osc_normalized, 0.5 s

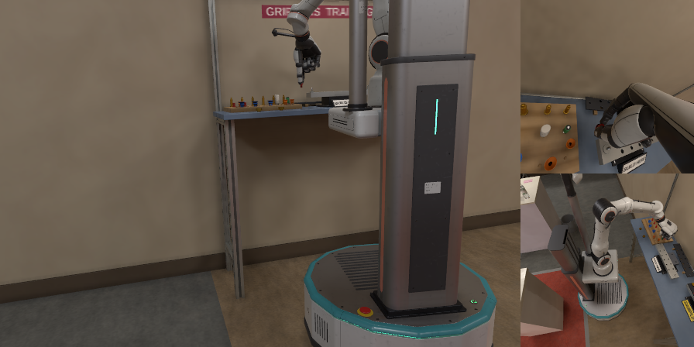R 582 196 981, 4 0 -100, 90 -44 3, 0, tips 31 52 178, 30 79 176, 8 57 91, -14 53 83, -26 43 92. Base. Camera -1203 552 934, 97 -7 -21, -9 -100 -5

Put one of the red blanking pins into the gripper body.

[0.018, -0.735, 0.057, -0.004, -0.001, 0.085, 1.00, 0.000, 0.000, 0.000, 0.000, 0.000, 0.000, 0.000, 0.000, 0.000, 0.000, 0.000, 0.000, 0.000, 0.000, 0.000, 0.000, 0.000, 0.000]
